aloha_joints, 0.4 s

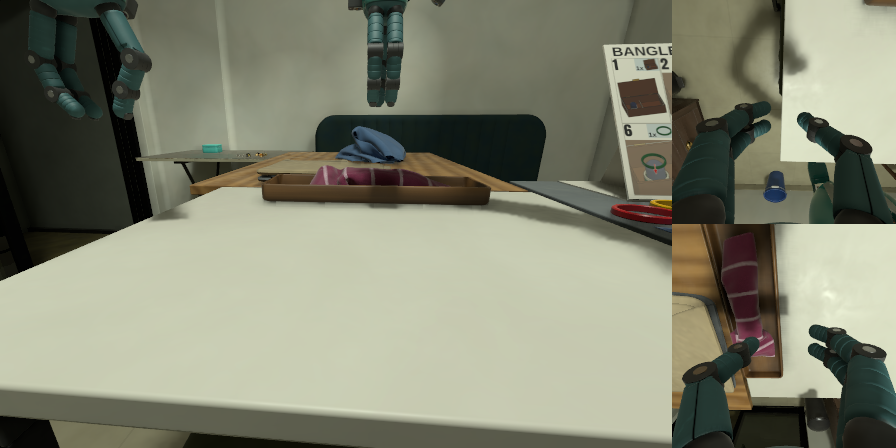R joints 126 48 -69 67 94 -102 -121, 626 -121 163, 4 -1 -100, -98 18 -4, 54, tips 0 -36 145, 12 35 147, -12 35 147. L joints 119 67 -66 89 -81 102 -51, 564 208 143, -1 0 -100, -21 -98 0, 29, tips 0 23 146, 12 -22 147, -12 -22 146. Torso joints 334. Base. Head -6 18. Camera 182 -10 119, 95 -10 -31, -11 -99 0
[2.070, 1.162, -1.151, 1.553, -1.408, 1.784, -0.891, 0.23, 0.000, 0.023, 0.146, 0.012, -0.022, 0.147, -0.012, -0.022, 0.146, 2.198, 0.841, -1.204, 1.176, 1.642, -1.786, -2.116, 0.43, 0.000, -0.036, 0.145, 0.012, 0.035, 0.147, -0.012, 0.035, 0.147, 0.334, 0.000, 0.000, 0.000, -0.109, 0.313]

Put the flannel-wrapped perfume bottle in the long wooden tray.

done
